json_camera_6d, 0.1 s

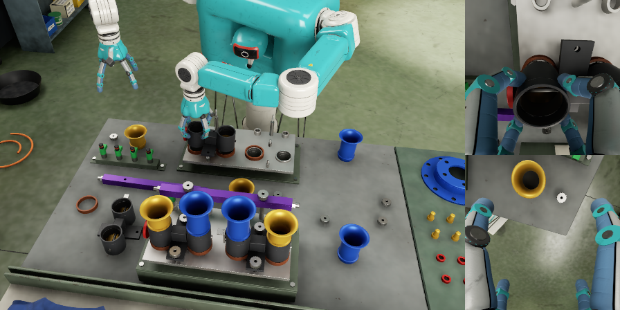R -353 -237 1256, -1 73 69, -82 -40 41, 126, tips 0 -73 123, 72 0 123, 0 72 123, -72 0 123. L -106 -74 1223, 0 72 69, 78 -43 45, 48, tips 0 31 122, 33 0 122, 0 -31 122, -29 0 122. Base. Camera 916, 0 -72 -69
{"right": {"position": [-0.353, -0.237, 1.256], "rotation": [-0.579, 0.555, -0.597, -0.815, -0.404, 0.415], "gripper": 0.126, "thumb": [0.000, -0.073, 0.123], "index": [0.072, 0.000, 0.123], "middle": [0.000, 0.072, 0.123], "ring": [-0.072, 0.000, 0.123]}, "left": {"position": [-0.106, -0.074, 1.223], "rotation": [-0.622, -0.544, 0.564, 0.783, -0.430, 0.449], "gripper": 0.048, "thumb": [0.000, 0.031, 0.122], "index": [0.033, 0.000, 0.122], "middle": [0.000, -0.031, 0.122], "ring": [-0.029, 0.000, 0.122]}, "base": [0.000, 0.000, 0.000]}

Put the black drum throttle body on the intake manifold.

{"right": {"position": [-0.352, -0.238, 1.256], "rotation": [-0.579, 0.555, -0.597, -0.815, -0.404, 0.415], "gripper": 0.126, "thumb": [0.000, -0.073, 0.123], "index": [0.072, 0.000, 0.123], "middle": [0.000, 0.072, 0.123], "ring": [-0.072, 0.000, 0.123]}, "left": {"position": [-0.106, -0.071, 1.226], "rotation": [-0.621, -0.541, 0.567, 0.784, -0.433, 0.446], "gripper": 0.034, "thumb": [0.000, -0.005, 0.100], "index": [-0.015, -0.001, 0.086], "middle": [0.002, 0.017, 0.087], "ring": [0.016, -0.001, 0.088]}, "base": [0.000, 0.000, 0.000]}
